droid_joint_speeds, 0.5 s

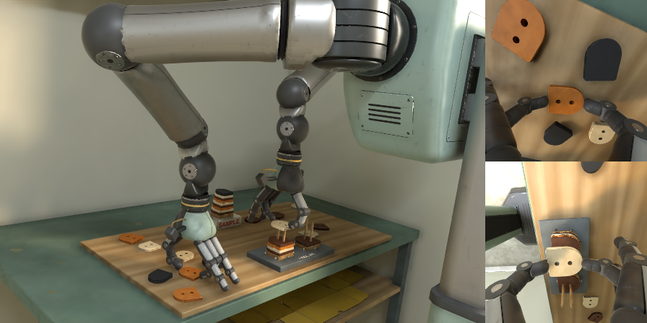R joints 94 9 -115 118 -65 -8 -165, 349 -7 103, -1 2 -100, 100 2 -1, 44, tips 0 -33 130, 23 78 145, 0 29 130, -23 78 145. L joints 86 44 -125 115 -55 -17 -9, 396 225 15, 0 -2 -100, 96 27 0, 48, tips 0 34 130, 23 -103 129, 0 -32 132, -23 -99 132. Torso joints 807. Base. Camera -311 822 444, 69 -70 -18, -70 -71 10

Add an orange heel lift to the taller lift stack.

[-0.10, -0.02, -0.08, -0.09, 0.06, -0.09, -0.07, 0.77, 0.000, 0.000, 0.000, 0.000, 0.000, 0.000, 0.000, 0.000, 0.000, 0.000, 0.000, 0.000, 0.00, 0.00, 0.00, -0.01, 0.00, 0.00, 0.00, 0.76, 0.000, -0.002, 0.000, 0.000, 0.007, 0.007, 0.000, 0.006, -0.002, 0.000, 0.006, 0.005, 0.000, 0.000, 0.000, 0.000]
